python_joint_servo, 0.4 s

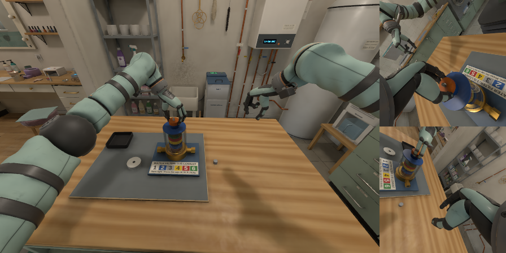R joints 89 68 -54 93 116 -84 36, 571 -198 239, 0 0 -100, 82 57 1, 17, tips 12 19 104, 13 59 105, 5 36 62. L joints 96 29 -47 38 148 -121 -31, 599 71 191, 0 1 -100, 29 96 1, 28, tips 11 -19 104, 19 -60 105, 3 -58 104. Torso joints 237. Base. Head 1 28. Camera 157 1 487, 81 2 -59, 2 -100 0
right.servo_j([1.545, 1.195, -0.935, 1.630, 2.021, -1.474, 0.635])
right.gripper.move(0.017)
right.move_thumb(0.012, 0.019, 0.104)
right.move_index(0.013, 0.059, 0.105)
right.move_middle(0.005, 0.036, 0.062)
left.servo_j([1.671, 0.499, -0.817, 0.661, 2.576, -2.119, -0.547])
left.gripper.move(0.028)
left.move_thumb(0.011, -0.019, 0.104)
left.move_index(0.019, -0.060, 0.105)
left.move_middle(0.003, -0.058, 0.104)
torso.move(0.237)
base.move(0.000, 0.000, 0.000)
head.move(0.024, 0.495)

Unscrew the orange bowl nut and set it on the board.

right.servo_j([1.545, 1.197, -0.934, 1.633, 2.021, -1.473, 0.635])
right.move_thumb(0.013, 0.019, 0.104)
right.move_index(0.013, 0.060, 0.105)
right.move_middle(0.005, 0.036, 0.063)
left.servo_j([1.534, 0.760, -0.873, 1.296, 2.072, -1.534, 0.158])
left.gripper.move(0.012)
left.move_thumb(0.016, -0.034, 0.100)
left.move_index(0.017, -0.048, 0.102)
left.move_middle(0.003, -0.055, 0.104)
